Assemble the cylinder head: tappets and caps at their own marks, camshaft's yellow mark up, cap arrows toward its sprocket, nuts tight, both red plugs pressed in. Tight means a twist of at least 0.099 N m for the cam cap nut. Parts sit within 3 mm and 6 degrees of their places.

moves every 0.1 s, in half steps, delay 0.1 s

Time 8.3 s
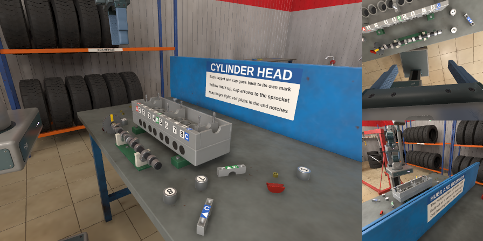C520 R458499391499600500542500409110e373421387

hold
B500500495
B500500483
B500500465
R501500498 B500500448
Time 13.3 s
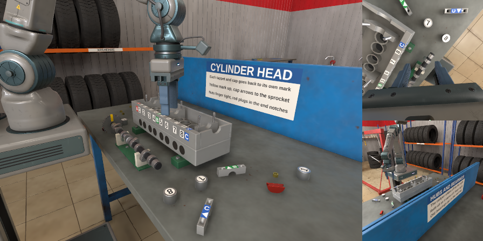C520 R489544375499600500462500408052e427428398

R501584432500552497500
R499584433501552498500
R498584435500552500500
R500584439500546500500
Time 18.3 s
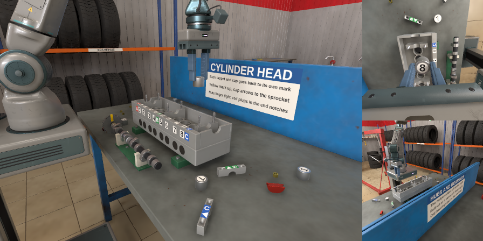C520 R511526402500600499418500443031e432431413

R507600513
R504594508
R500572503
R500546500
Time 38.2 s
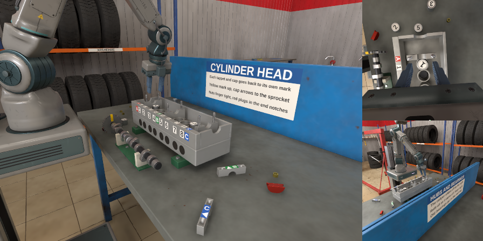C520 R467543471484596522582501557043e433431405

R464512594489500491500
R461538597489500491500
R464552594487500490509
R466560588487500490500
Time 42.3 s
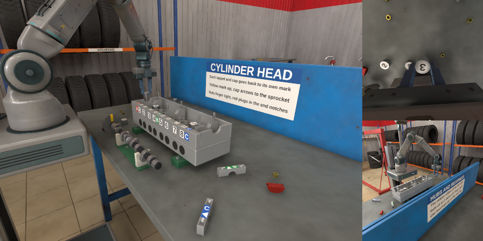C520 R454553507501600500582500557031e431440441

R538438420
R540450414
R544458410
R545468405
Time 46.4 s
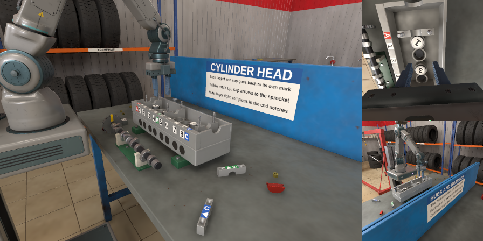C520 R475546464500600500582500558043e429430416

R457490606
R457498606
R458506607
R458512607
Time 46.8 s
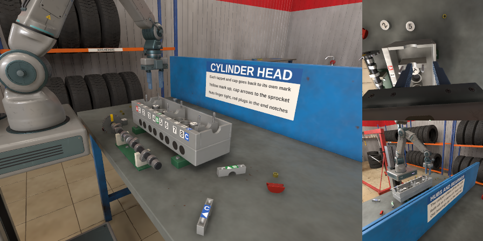C520 R466545486500600499582501558043e430433426

R458516607503500500509
R458520604
R456522603
R458526604
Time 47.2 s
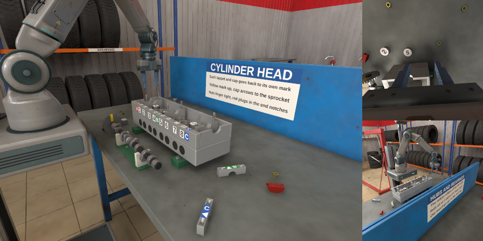C520 R457549508500600500582500558052e431440440

R459530603
R460534601
R460536601
R460538599
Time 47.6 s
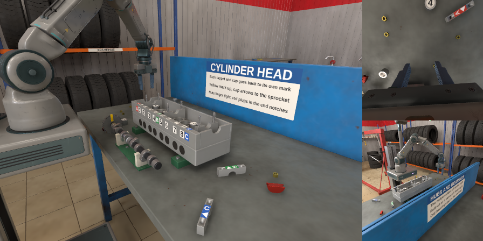C520 R449556530500600500582500558052e431451456

R460542599
R461548597
R463554591
R467560584
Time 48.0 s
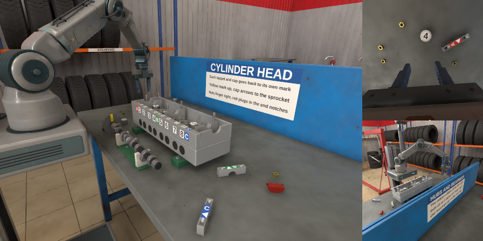C520 R441566550500600500582500558052e428467472

R475556564
R484548539
R495530516
R499514504
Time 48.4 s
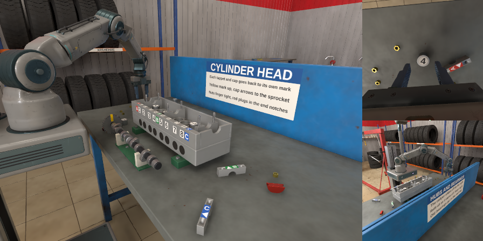C520 R437576559500600500582500558052e425479480

hold
hold
hold
hold
R504516495500502500500
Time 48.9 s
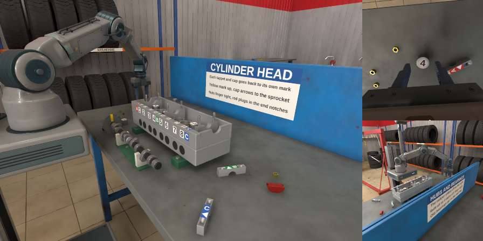C520 R437576559500600500581500558052e425480480

R506534492
R507542495500502500500
R501536498
R500522500
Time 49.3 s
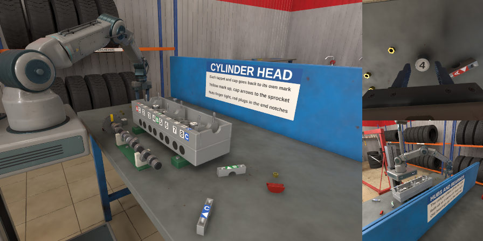C520 R438584558500600500582500557052e426483481

hold
hold
R500498500500500500460
R500500500500500500460
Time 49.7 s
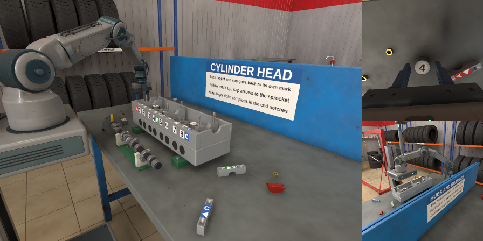C520 R438585558500600500582500557035e426484482

R500500500500500500465
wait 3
R501482496
R504462488
R512440469
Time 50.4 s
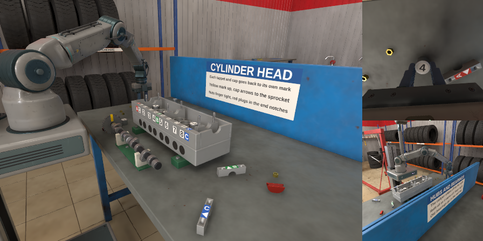C520 R438583558500600500582500557031e426481480

R521428448
R530426430
R535430418
R537438412
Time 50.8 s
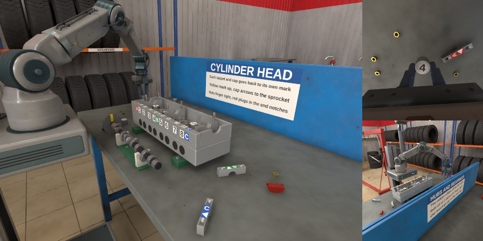C520 R443569546501600501582499557031e430464469

R538442407
R539448406
R539450406
R540452404
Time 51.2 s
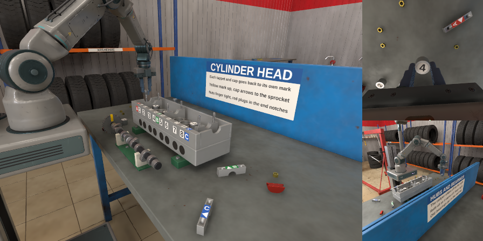C520 R452556525500600501582499557031e432449453

R542456403
R543458401
R542462403499500502500
R541464400
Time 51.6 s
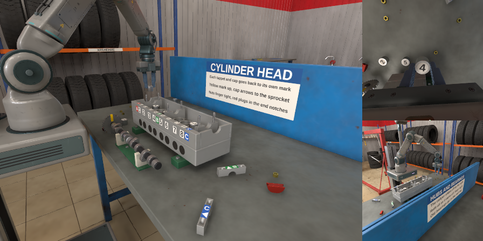C520 R460547505500600501582500557031e431438437

R541466400
R542468398
R542472398
R544476397
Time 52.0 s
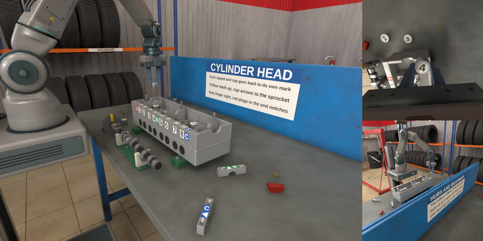C520 R468541486499600501582500557031e428431423

R544480397
R545484395
R545490395
R543502394
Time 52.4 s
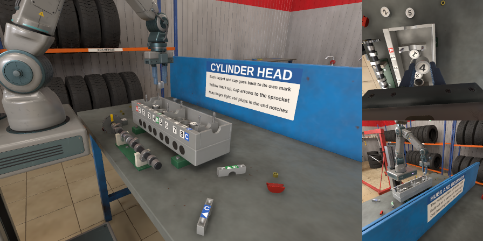C520 R478537462499600501582500557031e425428413

R542514398497500500500
R538536410
R533552426
R519554454
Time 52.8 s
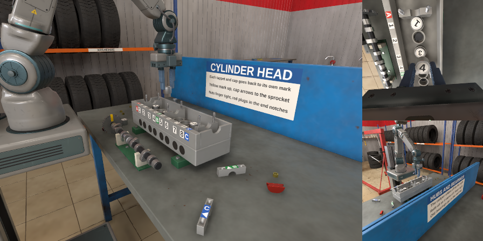C520 R485542445499600500582501557031e429429407

R509542479
R501524496
hold
hold
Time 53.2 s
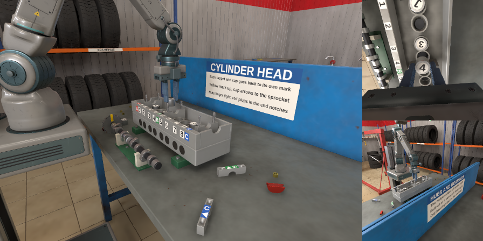C520 R487550440499600500582501557031e432431407

hold
R500512500501500498500
R501526498
R501540498501498498500
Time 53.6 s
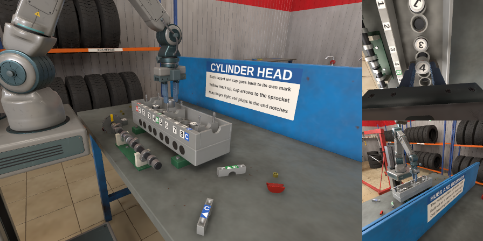C520 R487552440500600500582500557031e434431407

R501544498
R498540499
R500530500
R500522500
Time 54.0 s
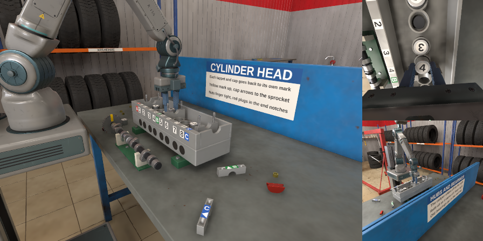C520 R487560440500600501582499557031e439434409

R499520502e514510498
Re511506496
hold
hold
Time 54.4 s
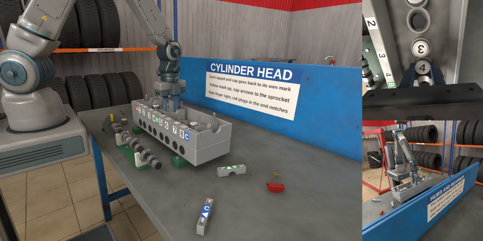C520 R487563440500600500582499557031e441436408

hold
R500500500500500500512
hold
hold
R500500500
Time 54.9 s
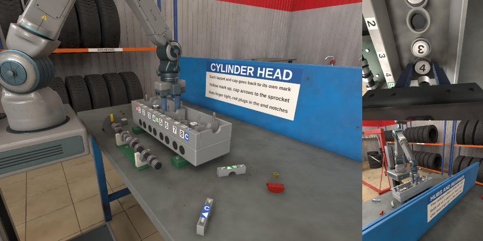C520 R487563440500600500582499557043e441436408

R500496500
R500480500
R496460502
R480438512
R460424527
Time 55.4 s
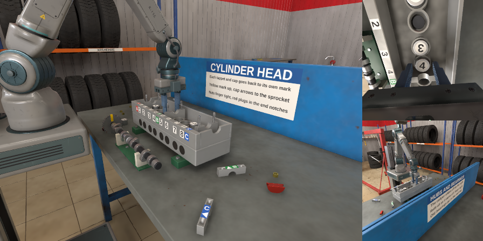C520 R487557440500600501582499557043e435432407

R438428545
R422444556
R412462563
R406476566
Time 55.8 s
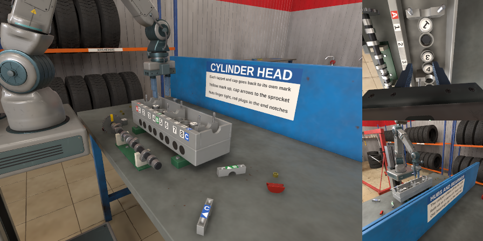C520 R473544450501600500582499557043e420425409

R405490568
R405500568500500500509
R406514566
R409526566502500501500
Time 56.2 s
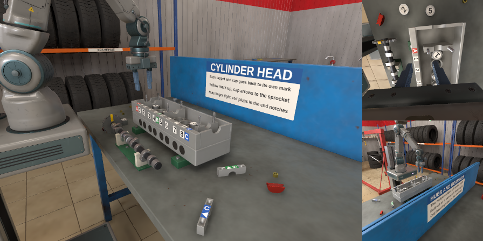C520 R451543466501600500582499557052e413424414

R413542564
R419556561
R429574551
R441586542
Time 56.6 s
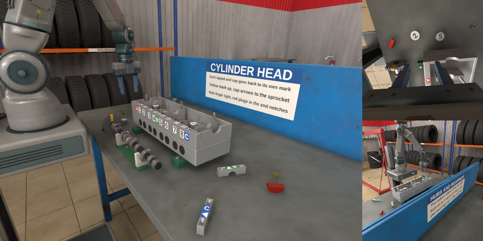C520 R436552477501600500582499557052e417427424

R457596532
R470598522
R484578510
R495552503
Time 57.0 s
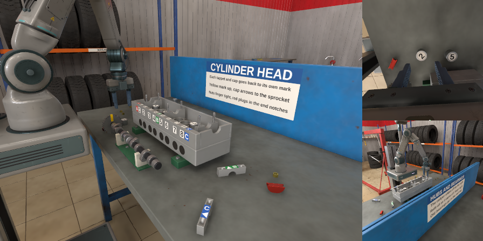C520 R428572483501600500582499557052e422436442

R500524500502500501500
hold
R500500500
hold
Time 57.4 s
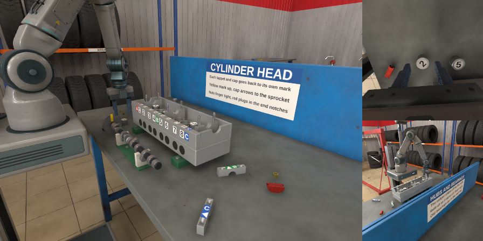C520 R427576483500600501582500557052e424438444

R501502498
R504516495
R503532492498500499500
R502540494
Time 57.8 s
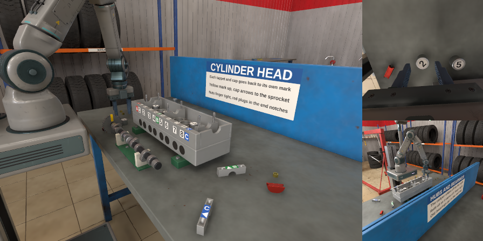C520 R428578482500600500582500557052e424440447

R501536498
R500522500
hold
hold
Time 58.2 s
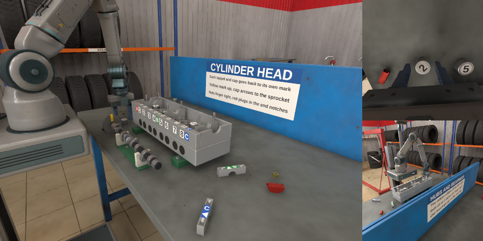C520 R428585482501600500582500557052e424443451

hold
R500498500500500500460
R500500500500500500460
R500500500500500500462
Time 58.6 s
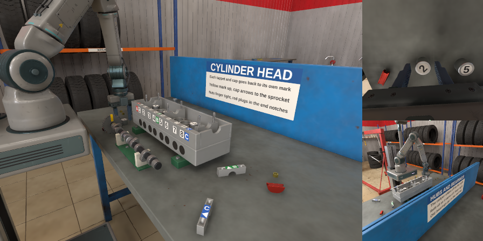C520 R428584482501600500582499557032e424443451

hold
hold
hold
R500484500
R500464500
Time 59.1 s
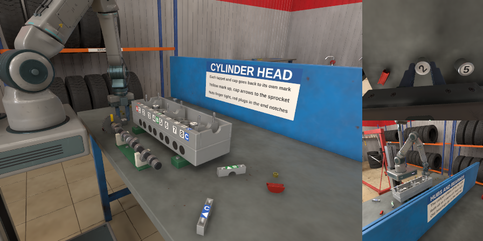C520 R428584482501600500582500557032e424442450

R501436498
R501416498
R501402498
R501400498
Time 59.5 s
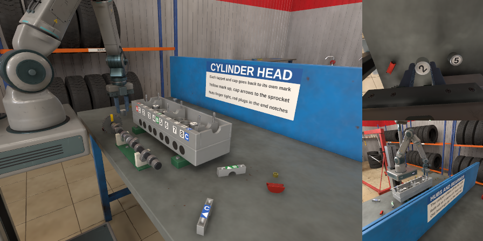C520 R428567482501600500582499557032e421433437

R509408495
R523422487
R548432475
R570438466
